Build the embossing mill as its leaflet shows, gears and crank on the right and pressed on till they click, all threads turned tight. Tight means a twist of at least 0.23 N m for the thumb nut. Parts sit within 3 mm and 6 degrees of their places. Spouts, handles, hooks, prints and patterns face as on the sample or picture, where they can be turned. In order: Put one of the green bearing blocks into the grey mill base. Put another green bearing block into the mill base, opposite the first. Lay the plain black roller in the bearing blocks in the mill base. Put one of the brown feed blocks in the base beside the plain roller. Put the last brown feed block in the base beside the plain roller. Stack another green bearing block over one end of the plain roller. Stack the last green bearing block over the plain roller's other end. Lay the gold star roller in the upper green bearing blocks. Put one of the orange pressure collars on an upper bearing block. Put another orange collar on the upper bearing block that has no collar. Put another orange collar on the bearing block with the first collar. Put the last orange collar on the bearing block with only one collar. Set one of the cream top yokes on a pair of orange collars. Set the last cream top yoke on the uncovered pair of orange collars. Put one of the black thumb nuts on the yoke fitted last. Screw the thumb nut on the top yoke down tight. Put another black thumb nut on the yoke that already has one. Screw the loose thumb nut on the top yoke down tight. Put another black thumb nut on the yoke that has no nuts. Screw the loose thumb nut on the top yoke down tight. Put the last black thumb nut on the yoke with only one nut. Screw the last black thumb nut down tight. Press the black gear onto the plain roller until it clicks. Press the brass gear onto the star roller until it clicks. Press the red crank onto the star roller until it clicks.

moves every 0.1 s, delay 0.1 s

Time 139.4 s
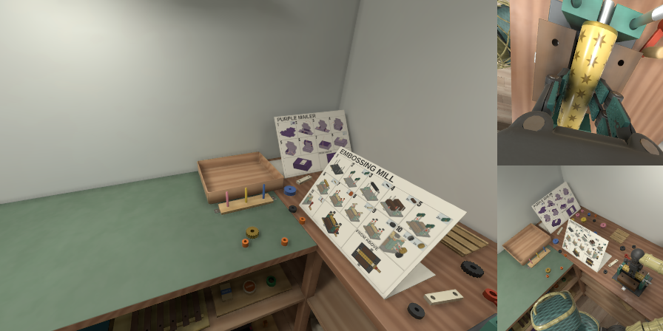C528 R645623287500600499594500535045e672547172

R499503500
hold
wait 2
R500498500500500500500
hold
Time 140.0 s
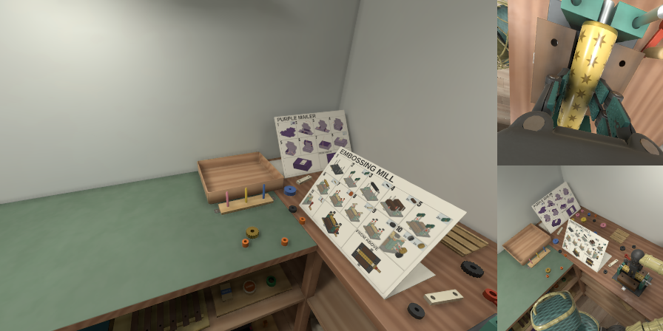C528 R645624287500600500594500535045e672547171

hold
hold
R499498501500500500513
R499500500
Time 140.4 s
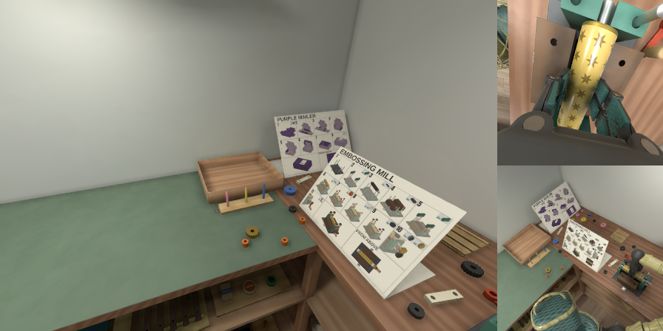C528 R645624287500600500594500535045e672548171

R499500500
R499500500
hold
R499498500
R499494500499500499500
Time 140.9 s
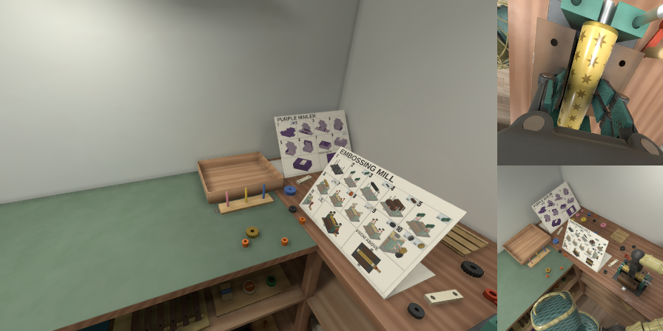C528 R645624287500600500594500535058e672547171

R499488500
R499480501
R497476502
R493475506500501500487
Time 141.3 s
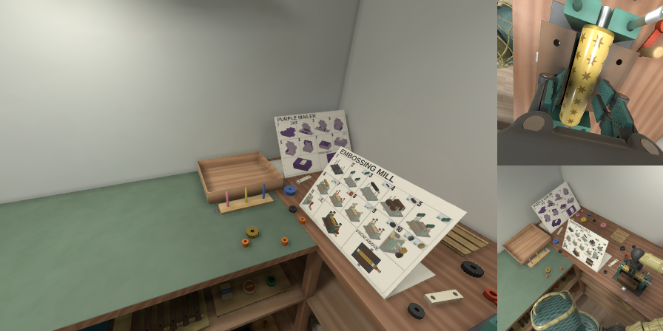C528 R645617287501600500594500535058e671544171

R485476513
R477477520
R469480525
R464482529500500499500
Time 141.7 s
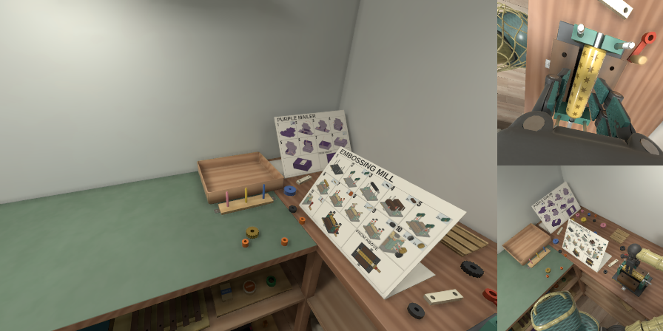C528 R639609292501600499594500534045e670537177

R460486532501501499500
R458490533e491473546
R457496532501501500500e491478547
R457502531
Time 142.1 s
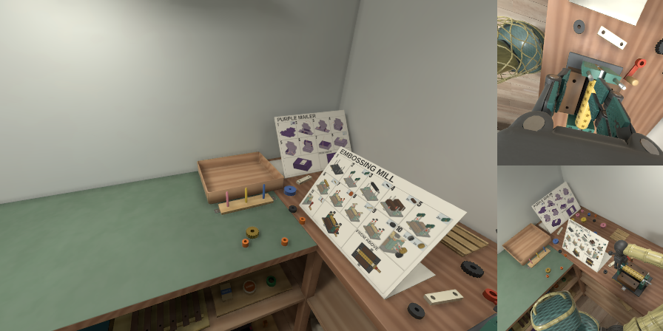C528 R623602305502600500594498533045e666524196

R457508531
R458512531501501500500
R459516531
R460519530
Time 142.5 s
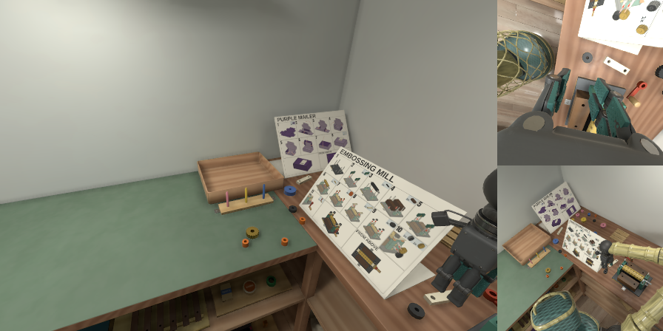C528 R605605319503600500595497532045e661515218

R461521530501501501500
R462521531
R462521532
R462521533501501500500
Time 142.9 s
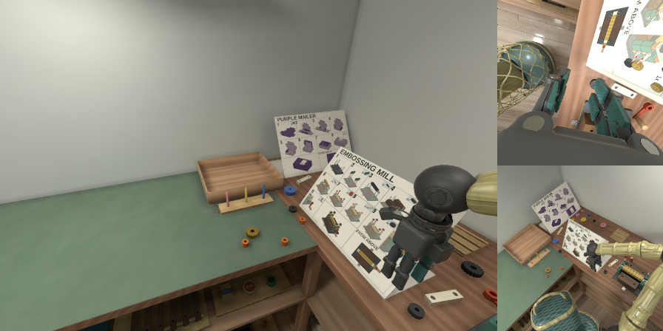C528 R586615333503600500595497531045e650512247

R462520533
R462518534501501501500e477509548
R463517534
R463516536501501501500
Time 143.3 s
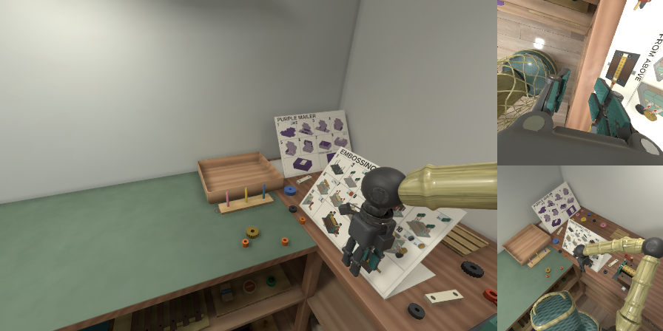C528 R572622346503600500595497530045e642513263

R463514536501501501500
R462513536500501501500
R463512537
R464512538501501501500
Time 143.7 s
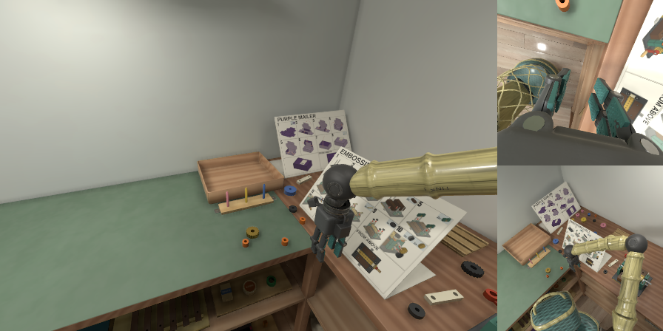C528 R556628361502600500596498529045e629518283

R465510537501501501500
R467509534
R471508530
R478508524
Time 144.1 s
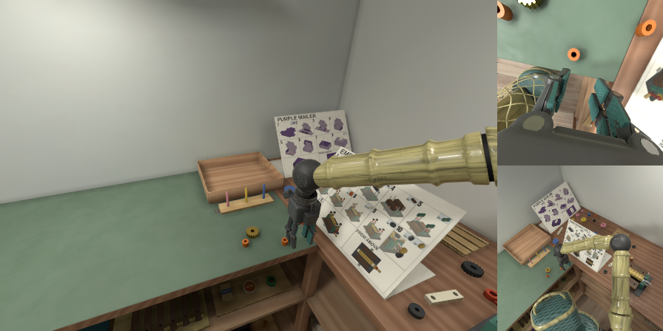C528 R541632376501600499596499528045e616524298

R486507516501500501500
R493505509
R498502504
hold
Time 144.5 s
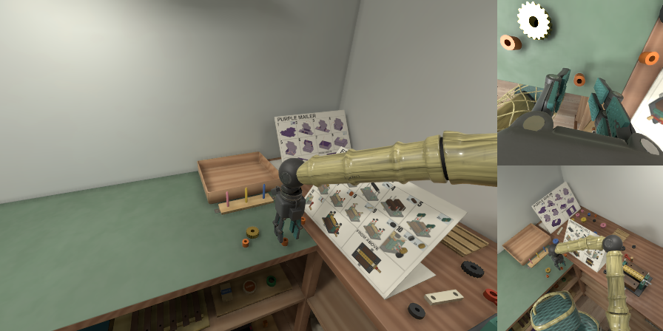C528 R534636384500600500596500528045e609529305

R500500500
hold
R500500500
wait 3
R500500499
hold
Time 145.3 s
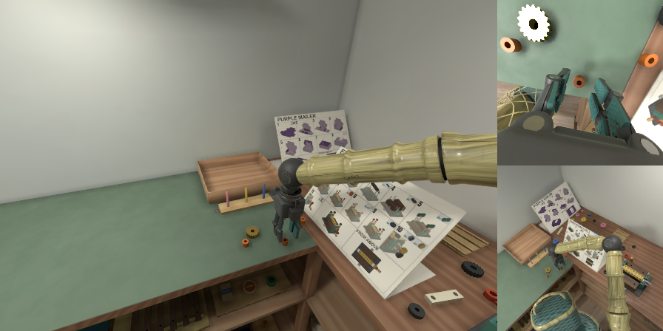C528 R533636384500600500596500528045e609529305

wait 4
R500500500
hold
hold
R500504499
R500509499
